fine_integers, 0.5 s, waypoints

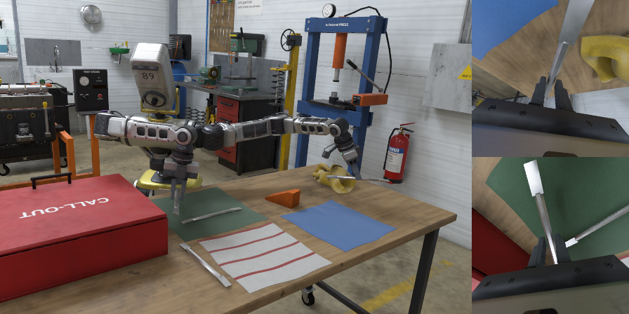R 376 161 74, 7 -12 -99, -23 96 -13, 19. L 84 800 104, -1 46 -89, -100 -2 0, 18. Base. Camera 1539 465 573, -95 -9 -28, -11 99 5
37580,16100,7437,-3702,30618,-1917,1863,8363,80031,10448,-19788,19352,4861,1839,0,0,0

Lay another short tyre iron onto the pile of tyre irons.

36712,17767,7046,-662,30904,-1547,0,10316,75603,10957,-17092,21437,4122,39,-16,1,1
